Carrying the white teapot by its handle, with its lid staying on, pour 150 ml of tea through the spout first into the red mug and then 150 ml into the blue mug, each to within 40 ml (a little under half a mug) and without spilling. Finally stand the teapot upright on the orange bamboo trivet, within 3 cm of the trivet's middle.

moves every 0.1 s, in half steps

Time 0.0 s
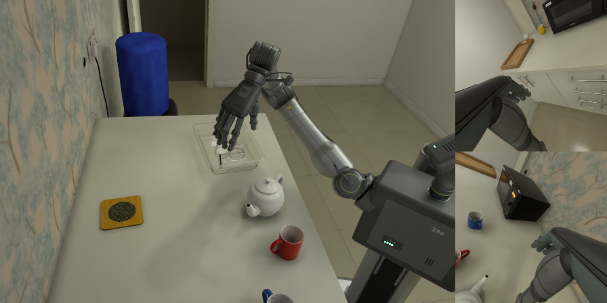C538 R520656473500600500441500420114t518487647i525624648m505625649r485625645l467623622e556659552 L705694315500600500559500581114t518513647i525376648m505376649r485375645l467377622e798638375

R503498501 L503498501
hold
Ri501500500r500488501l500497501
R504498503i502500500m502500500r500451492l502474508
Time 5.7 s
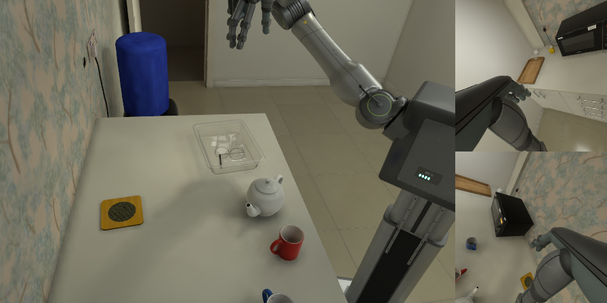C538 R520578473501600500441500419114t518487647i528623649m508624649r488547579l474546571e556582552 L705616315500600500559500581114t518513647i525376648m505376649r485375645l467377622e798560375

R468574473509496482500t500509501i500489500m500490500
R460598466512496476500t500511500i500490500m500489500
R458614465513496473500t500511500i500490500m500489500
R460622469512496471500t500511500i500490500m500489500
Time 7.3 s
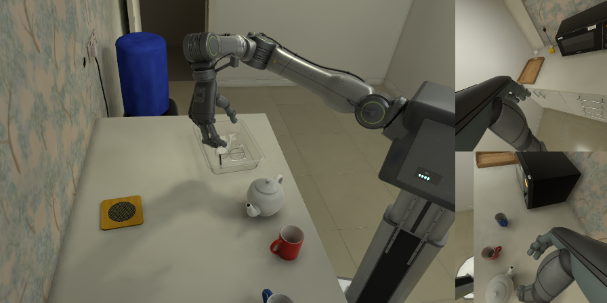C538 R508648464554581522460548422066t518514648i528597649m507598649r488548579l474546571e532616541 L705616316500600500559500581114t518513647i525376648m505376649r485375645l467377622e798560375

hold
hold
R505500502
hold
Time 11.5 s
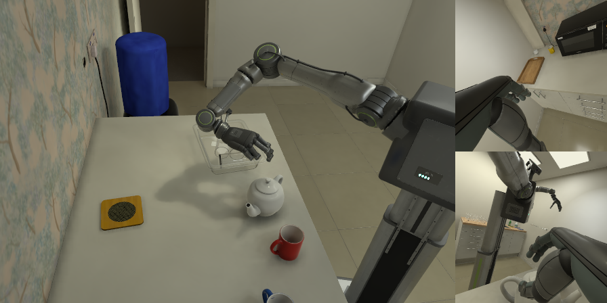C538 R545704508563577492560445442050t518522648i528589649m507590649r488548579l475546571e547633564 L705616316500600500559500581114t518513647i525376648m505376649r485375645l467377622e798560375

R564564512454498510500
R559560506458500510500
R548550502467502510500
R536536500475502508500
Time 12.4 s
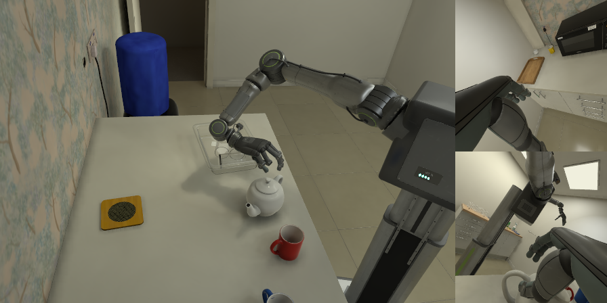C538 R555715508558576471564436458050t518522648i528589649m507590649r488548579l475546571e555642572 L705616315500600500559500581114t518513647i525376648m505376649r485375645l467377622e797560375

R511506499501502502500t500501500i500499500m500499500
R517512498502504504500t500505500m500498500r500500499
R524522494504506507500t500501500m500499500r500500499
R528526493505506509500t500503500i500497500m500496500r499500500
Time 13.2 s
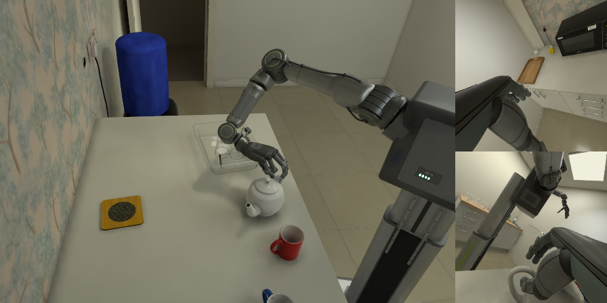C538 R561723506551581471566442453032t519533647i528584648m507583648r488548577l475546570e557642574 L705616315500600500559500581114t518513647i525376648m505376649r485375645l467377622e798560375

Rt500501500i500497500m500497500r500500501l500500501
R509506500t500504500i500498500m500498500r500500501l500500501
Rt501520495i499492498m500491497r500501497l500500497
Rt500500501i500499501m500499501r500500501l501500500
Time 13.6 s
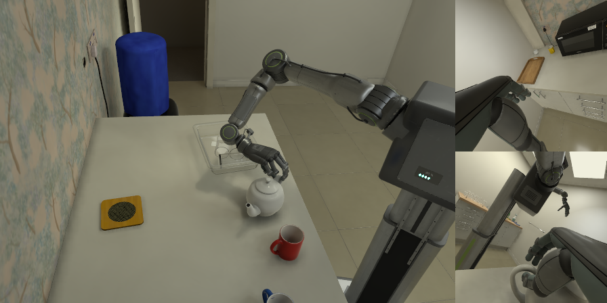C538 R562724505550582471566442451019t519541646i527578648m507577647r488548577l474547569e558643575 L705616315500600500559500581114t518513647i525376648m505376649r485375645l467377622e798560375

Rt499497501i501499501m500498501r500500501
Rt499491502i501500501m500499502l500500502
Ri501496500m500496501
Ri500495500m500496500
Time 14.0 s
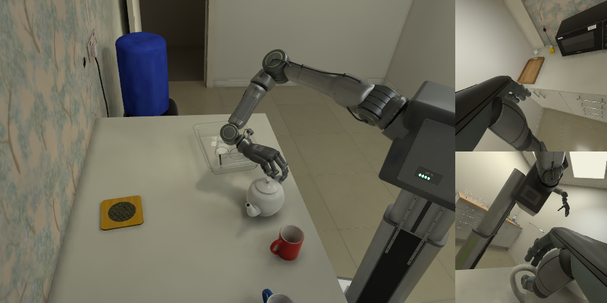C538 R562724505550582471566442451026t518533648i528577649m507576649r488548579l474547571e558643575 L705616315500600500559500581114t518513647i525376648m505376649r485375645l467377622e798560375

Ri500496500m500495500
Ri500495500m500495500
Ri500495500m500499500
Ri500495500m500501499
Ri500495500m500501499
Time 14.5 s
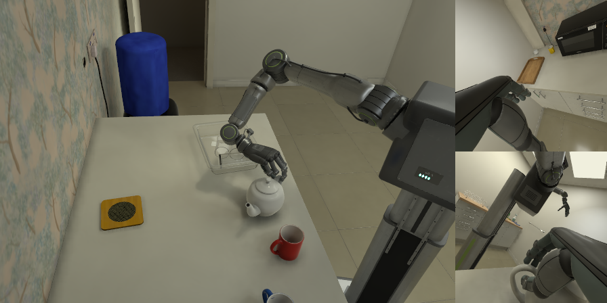C538 R562724505550582471566442451022t518533648i529571649m507574649r488548579l474547571e558643575 L705616315500600500559500581114t518513647i525376648m505376649r485375645l467377622e798560375

Rt501503500i499498500m500497499
Rt501513497i499494498m500492498r500500498l501500498
Rt503525492i497488495m499486495r500500496l501500497
Rt504534486i497483492m499482491
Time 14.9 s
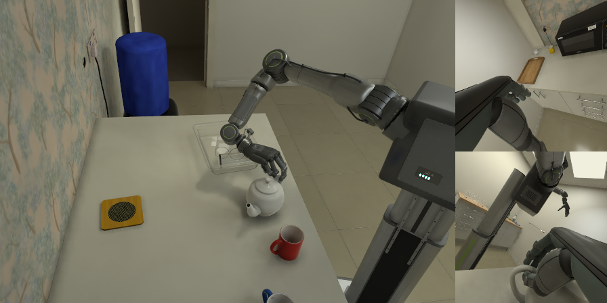C538 R562724505550582471566442452010t518541646i528567648m507570648r488548576l475547569e558643575 L705616315500600500559500581114t518513647i525376648m505376649r485375645l467377622e798560375

Rr500500496l501501497
Rt504530487i497484493m499483492r500500497l501501497
Ri497484494r500500497
Rr500501497l500500497
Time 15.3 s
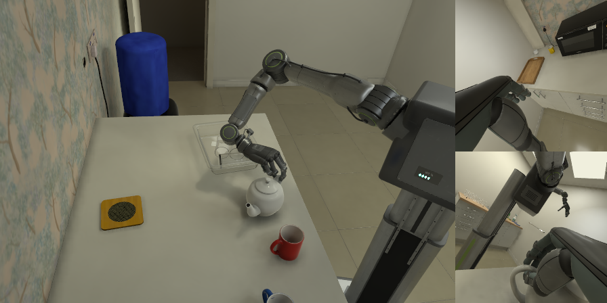C538 R562724505550581471566442452009t517542646i528567648m507570648r488548572l475548566e558643575 L705616315500600500559500581114t518513647i525376648m505376649r485375645l467377622e798560375

R502498499r500501497
R500498496t505530487r500501497l500500497
R495498491r500501497l500501497
R493498486
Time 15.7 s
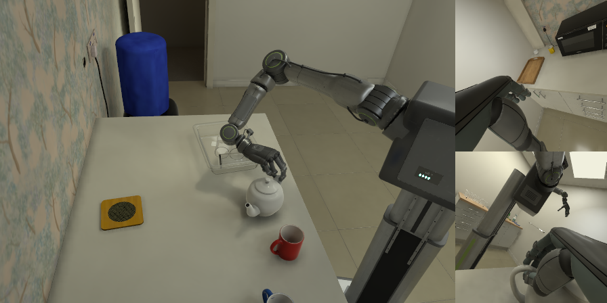C538 R562724505550581471566442452009t518542646i528567648m507569648r489549569l474548562e558644575 L705616316500600500559500581114t518513647i525376648m505376649r485375645l467377622e797560375

R489500479
R487500475r499501498l500501499
R487500475
R490498480
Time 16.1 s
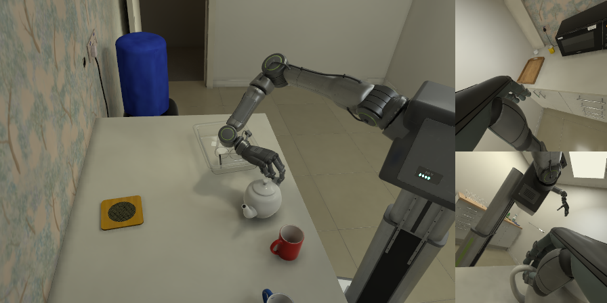C538 R560724502550581471566442452009t518542646i528567649m507569648r488550567l474549561e558647574 L705616316500600500559500581114t518513647i525376648m505376649r485375645l467377622e798560375

hold
hold
hold
hold
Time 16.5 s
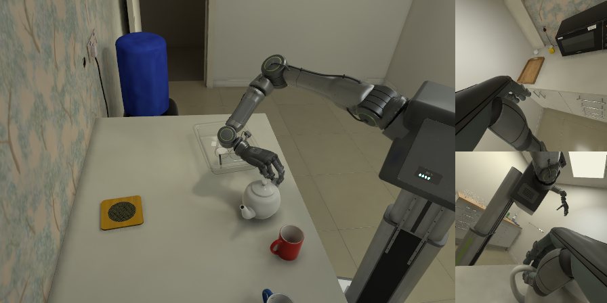C538 R560724501550581471566442452009t518542646i528567649m507569648r488550567l474549561e558648574 L705616316500600500559500581114t518513647i525376648m505376649r485375645l467377622e798560375

hold
R493500490
R485500479500498500500
R469500457500496500500
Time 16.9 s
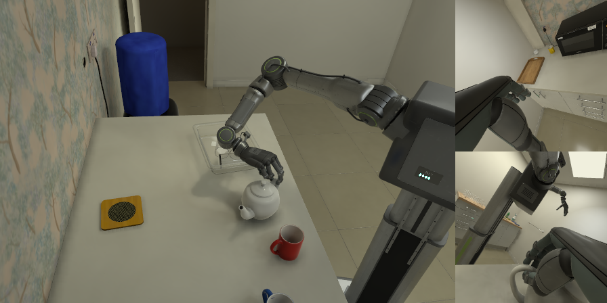C538 R558724499550581471566442452008t519542646i528567649m507569648r488550567l474549561e557649573 L705616316500600500559500581114t518513647i525376648m505376649r485375645l467377622e797560375

R458500439
R447500422501494502500
R442500413501494502500i496483492r500501500
R442498408501494502500
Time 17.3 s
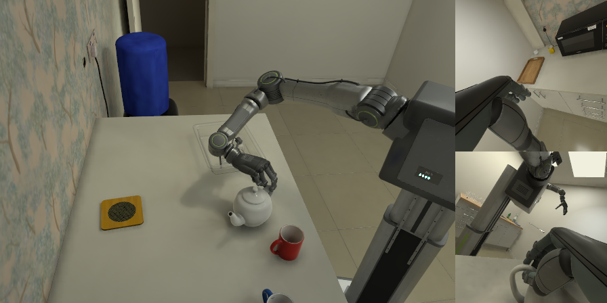C538 R551724488551581473568442454008t519542646i527568649m507568648r488551567l474549561e555662567 L705616316500600500559500581114t518513647i525376648m505376649r485375645l467377622e798560375

R441500407500494500500
R443500406500494500500
R443498406500494500500
R445498405501494502500t501529487i498481492m500487493
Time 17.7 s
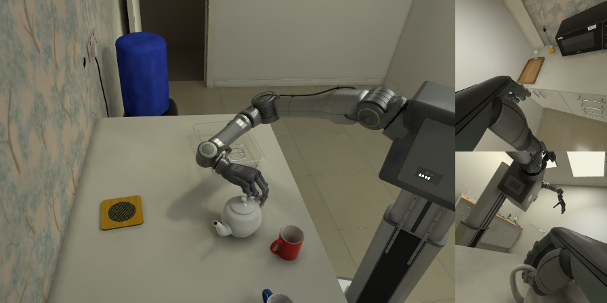C538 R542724475553581475569442457008t521542646i527568649m506566647r488551567l474549561e550678555 L705616315500600500559500581114t518513647i525376648m505376649r485375645l467377622e798560375

R447498406501494502500
R449498405
R451498404t499530487m499489495
R453498403
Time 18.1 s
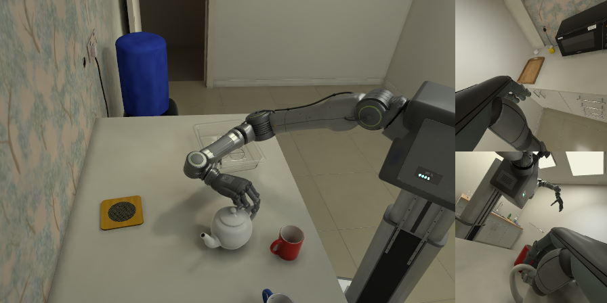C538 R533724460553581476570442458007t521542646i529568649m507565647r488551567l474549561e544688538 L705616315500600500559500581114t518513647i525376648m505376649r485375645l467377622e798560375

R453498403
R457498407
R461498414t498530487
R469498430
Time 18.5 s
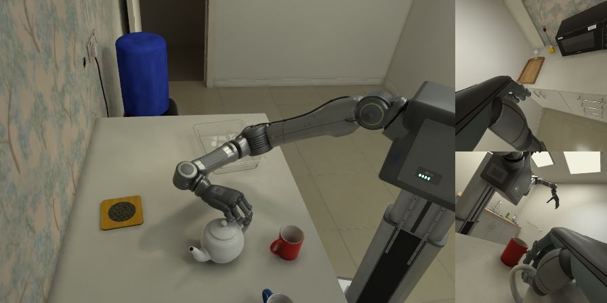C538 R526724447553581476570442458007t521542646i529568649m506565647r488551567l474549561e540694522 L705616315500600500559500581114t518513647i525376648m505376649r485375645l467377622e798560375

R478498448
hold
R496498484t497530487m500491496
hold
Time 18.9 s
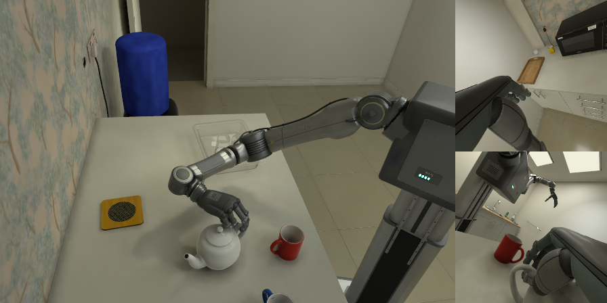C538 R524724442553581476570442458007t521542646i529568649m506565647r488551567l474549561e538695514 L705616315500600500559500581114t518513647i525376648m505376649r485375645l467377622e798560375

hold
hold
hold
Rt497516495i498490497m500496498
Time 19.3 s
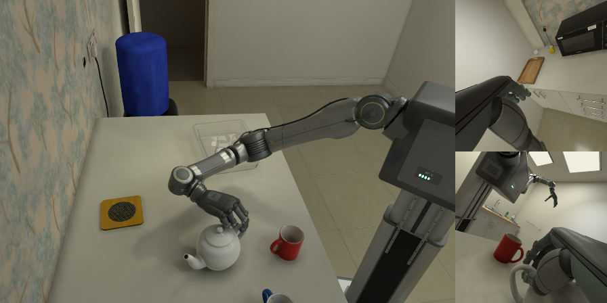C538 R524724441553581476570442458007t521542646i529568649m506565647r488551567l474549561e538695514 L705616315500600500559500581114t518513647i525376648m505376649r485375645l467377622e798560375

Rt501500500i500499500m500499500
Rt500499500i500501500m500501500
hold
Rt500500499i500501500m500501500
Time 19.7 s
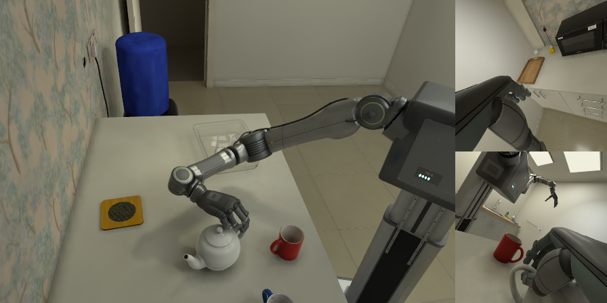C538 R524724441553582476570442458011t521539647i529570649m506566647r488551567l474549561e538695514 L705616315500600500559500581114t518513647i525376648m505376649r485375645l467377622e798560375

Ri500501500m500501500 L504498503
Rt499496500i500505500m500506500r500500501l500500501
Rt498492501i500510500m500510501r500497504l500499502
Rt497492502i499508500m501510502r500498508l501498506
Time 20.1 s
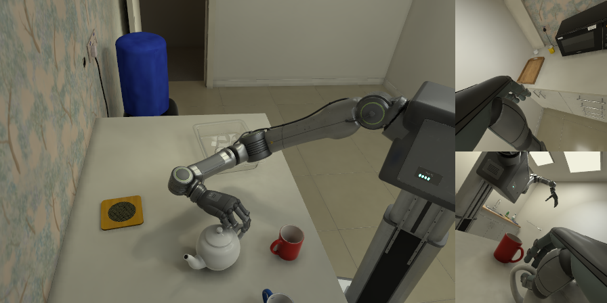C538 R524724441553582476570442458023t520534647i529577649m506574648r488549569l474549562e538695514 L705616315500600500559500581114t518513647i525376648m505376649r485375645l467377622e798560375

Rt498496501r500500505l501499504
Rm501503501r500500503l501497504
Rm500502500r500500502l501498504
R496486506502502499500t499498500i500503500m500505500
R487470514503506496500t499494500i500507500m500508500r500500502
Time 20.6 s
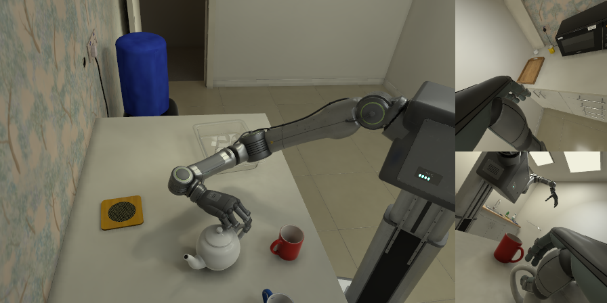C538 R524724441553582476570442458030t518532647i528580649m507579649r488549575l475546569e538695514 L705616315500600500559500581114t518513647i525376648m505376649r485375645l467377622e798560375

R481460521507516492500t499491500i500510500m500510500r500500502l500500502
R484464522514526488500t500489500i500511500m500511500r500500502l500501501
R493474522519536484500t500488500i500511500m500511500r500500502l500501501
R498484519522540482500t500490500i500509500m500509500r500499502
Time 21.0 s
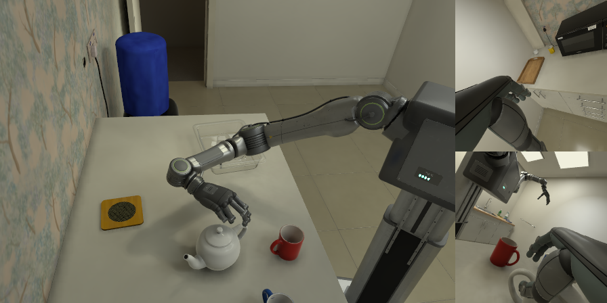C538 R521719444554580475562442447055t518520648i528592649m507592649r488549577l474546570e537691520 L705616315500600500559500581114t518513647i525376648m505376649r485375645l467377622e798560375

R501488520523542479500
R502492517523542479500i500502500
R501492520522542477500
R502494517522542477500
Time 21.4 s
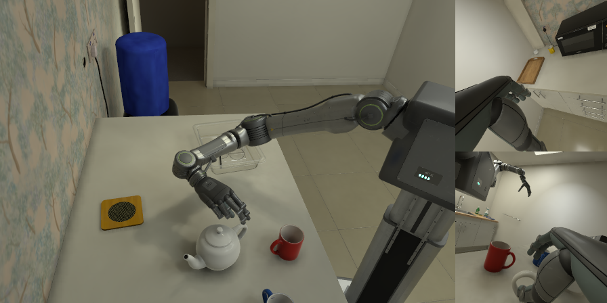C538 R521718447557578473542444428066t517514648i528597649m507598649r488548579l474546571e539688530 L705616315500600500559500581114t518513647i525376648m505376649r485375645l467377622e798560375

R503494519522542477500
R503494519522540477500
R503494519522540477500
R502494517520540478500
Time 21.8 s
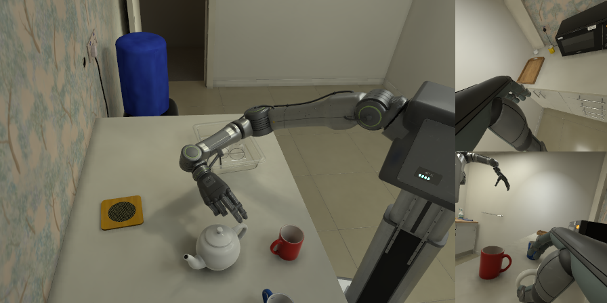C538 R521717449560574470518450415066t517514648i528597649m507598649r488548579l474546571e543683541 L705616315500600500559500581114t518513647i525376648m505376649r485375645l467377622e798560375

R502496517522542477500
R502496517522542477500
R502498517521542476500
R502498517520540477500
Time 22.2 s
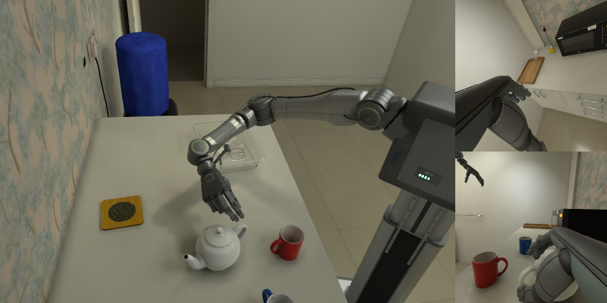C538 R521716452562570465493461408066t517514648i528597649m507598649r488548579l474546571e546676551 L705616315500600500559500581114t518513647i525376648m505376649r485375645l467377622e798560375

R502500517519540475500
R504502516519540475500
R504504516520540474500
R505504515520540474500
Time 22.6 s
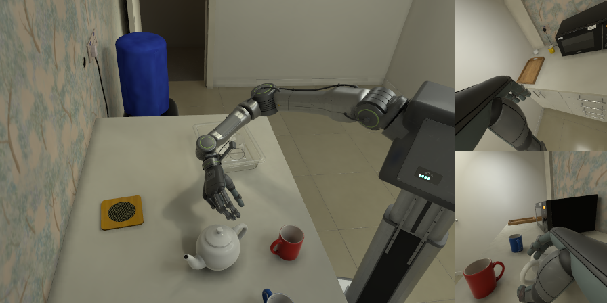C538 R521717454563566459468473409066t517514648i528597649m507598649r488548579l474546571e549669558 L705616315500600500559500581114t518513647i525376648m505376649r485375645l467377622e798560375

R505506515519540475500
R505506515518540473500
R507508514518540473500
R506508512517540471500
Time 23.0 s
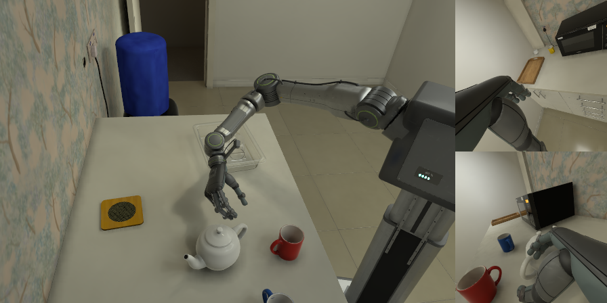C538 R521718455562561452447488416066t517514648i528597649m507598649r488548579l474546571e551662564 L705616316500600500559500581114t518513647i525376648m505376649r485375645l467377622e798560375

R507510510515540472500
R507512510512540471500
R510514506511540470500
R512514505510540470500
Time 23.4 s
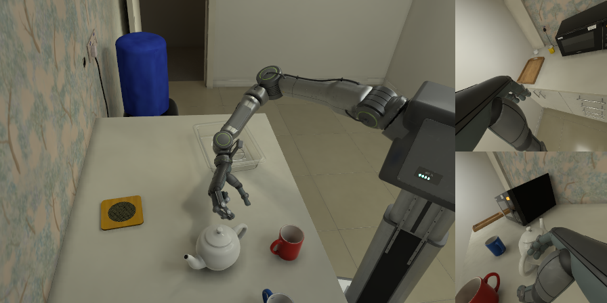C538 R522719456560556443429504429066t517514648i528597649m507598649r488548579l474546571e553657568 L705616315500600500559500581114t518513647i525376648m505376649r485375645l467377622e798560375

R511516503509542469500
R513516503507542470500
R515516499504540469500
R517516498500540469500
